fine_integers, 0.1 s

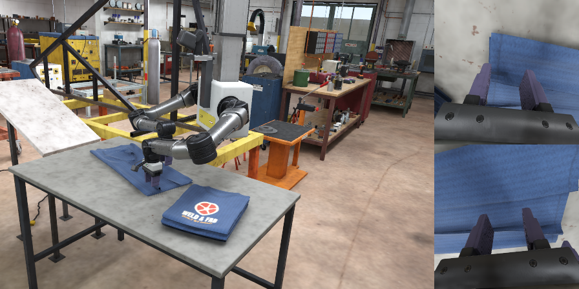R 327 48 96, 0 -1 -100, -31 95 -1, 45. L 430 179 57, 0 0 -100, 27 -96 0, 44. Base. Camera 831 1612 762, -43 -84 -32, -90 43 7
32712,4789,9582,-4955,30998,-95,4508,42960,17921,5678,31117,4280,-63,4435,0,0,0

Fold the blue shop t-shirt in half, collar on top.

30589,7703,8382,-4737,31015,47,4508,42965,17921,5692,31111,4281,-57,4435,0,0,-1
